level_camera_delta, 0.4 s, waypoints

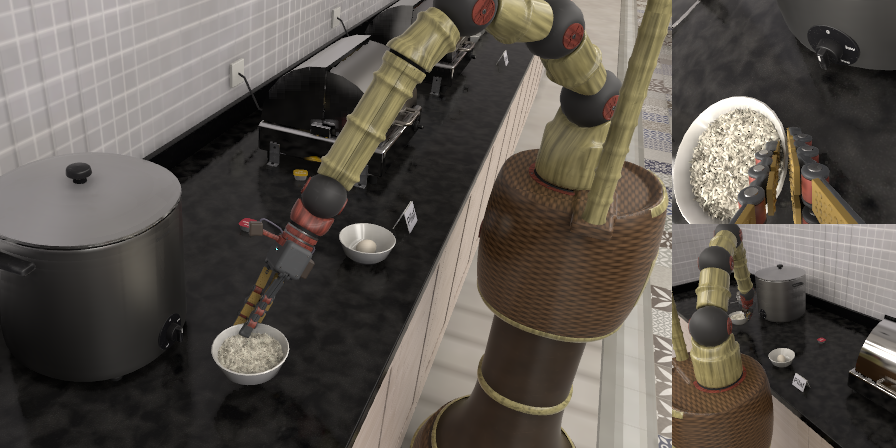R -104 797 945, -45 79 -42, -26 33 91, 7. Camera 887, 4 51 86, 100 -7 0

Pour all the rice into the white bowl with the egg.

R527446558501500500493
